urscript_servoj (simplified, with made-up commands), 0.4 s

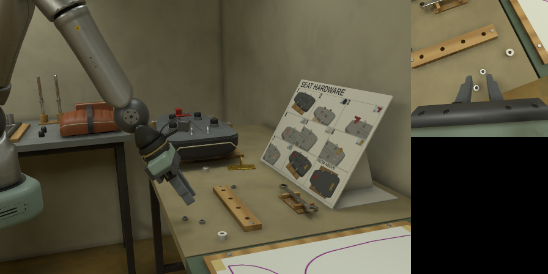R joints 71 27 12 127 -25 -4 12, 314 -432 65, 35 -38 -86, -74 -67 0, 27. Torso joints 508. Base. Camera -273 -1050 418, 70 67 -25, 68 -73 -4
servoj([1.2329, 0.4699, 0.2051, 2.2156, -0.4415, -0.0736, 0.2121])
rq_move(192)
set_torso([0.508])
set_base([0.000, 0.000, 0.0000])

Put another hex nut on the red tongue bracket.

servoj([1.2064, 0.5150, 0.1627, 2.1883, -0.4385, -0.0967, 0.2008])
